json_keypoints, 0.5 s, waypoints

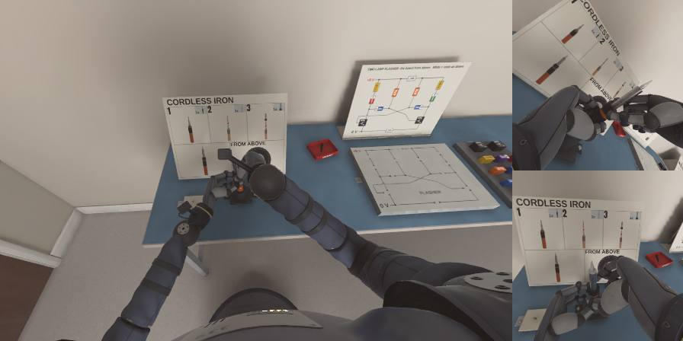R 495 -9 150, 26 48 -84, 90 -44 2, 19, tips 16 23 124, 18 70 125, 7 44 68, -10 40 60, -22 40 55. L 498 -8 112, 27 -96 0, -96 -27 0, 15, tips 15 -32 124, 18 -61 125, 5 -62 125, -12 -65 121, -28 -60 109. Base. Head -8 53. Camera 125 -12 641, 60 -8 -80, -14 -99 0
{"right": {"points": [464.0, -65.9, 251.1, 477.1, 0.1, 149.8, 512.5, -17.3, 150.7], "thumb": [16.3, 22.6, 124.1], "index": [18.0, 69.9, 125.0], "middle": [6.5, 44.2, 68.4], "ring": [-10.1, 40.3, 60.5], "little": [-21.6, 39.6, 54.9]}, "left": {"points": [465.8, 108.0, 112.1, 481.0, -12.3, 111.9, 514.7, -3.0, 112.0], "thumb": [14.5, -31.6, 124.3], "index": [18.1, -60.8, 124.8], "middle": [4.7, -62.3, 124.7], "ring": [-12.3, -65.1, 120.9], "little": [-28.2, -60.1, 109.2]}, "base": [0.0, 0.0, 0.000], "head": [-0.142, 0.920]}

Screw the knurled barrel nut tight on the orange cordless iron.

{"right": {"points": [483.2, -70.8, 251.6, 476.0, -4.0, 150.1, 515.1, -10.4, 150.9], "thumb": [15.6, 22.4, 123.8], "index": [15.1, 70.7, 125.0], "middle": [6.5, 43.2, 73.4], "ring": [-10.1, 40.4, 65.4], "little": [-21.0, 39.5, 57.9]}, "left": {"points": [464.2, 112.2, 110.7, 486.7, -6.1, 110.9, 506.5, -0.6, 110.8], "thumb": [17.1, -59.5, 113.4], "index": [19.6, -39.9, 115.2], "middle": [4.9, -54.6, 121.0], "ring": [-12.1, -62.9, 120.4], "little": [-26.7, -57.9, 108.7]}, "head": [-0.141, 0.918]}
